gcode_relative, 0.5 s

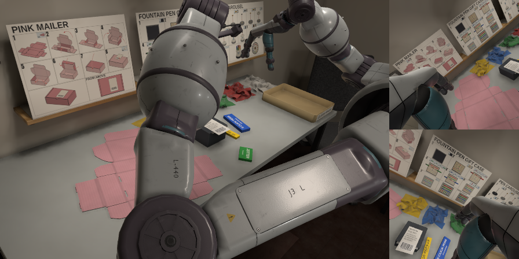R 692 -55 386, 0 0 -100, 100 0 0, 119, tips 21 -14 152, 30 130 154, 6 130 155. L 529 415 410, 0 0 -100, -100 0 0, 119, tips 21 14 152, 30 -130 154, 6 -130 154. Base. Camera -105 824 763, 67 -52 -52, -56 -82 10

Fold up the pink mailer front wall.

M100 (base) -8.9 39.3 -0.6
